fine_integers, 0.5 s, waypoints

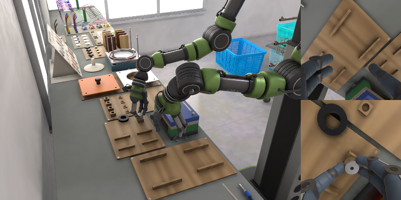R 610 -234 43, -3 -3 -100, -76 -65 4, 19, tips 0 -19 146, 12 17 146, -12 18 147. L 603 84 167, 0 0 -100, 58 -82 0, 61, tips 0 40 146, 12 -39 147, -12 -39 146. Base. Camera 888 746 737, -28 -81 -52, -94 34 -3
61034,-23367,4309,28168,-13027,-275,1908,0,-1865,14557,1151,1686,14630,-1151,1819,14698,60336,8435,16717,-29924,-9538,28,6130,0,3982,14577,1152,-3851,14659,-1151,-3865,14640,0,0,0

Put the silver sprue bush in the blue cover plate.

60564,-23198,8809,28239,-12967,-268,434,0,-504,14052,1152,834,14379,-1151,665,14300,60334,8408,16714,-29924,-9538,30,6186,0,4062,14557,1152,-3839,14644,-1151,-3806,14629,-6,47,4
